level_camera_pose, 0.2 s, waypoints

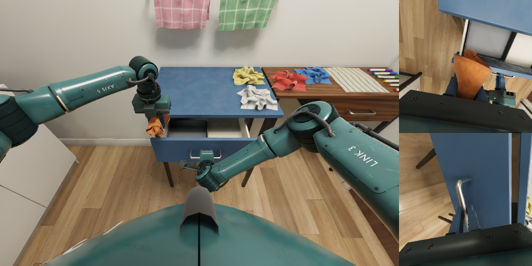R 24 589 389, -1 63 78, 0 -78 63, 11. L -152 429 426, 0 100 0, 100 0 -1, 27. Base. Head 0 48. Camera 665, 0 74 67, 100 0 0
R506647347499563578500422563011 L462607356500600500600500499027 B500500500 E500500

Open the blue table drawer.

R506648339499565576501424565000 L462607356500600500600500499025
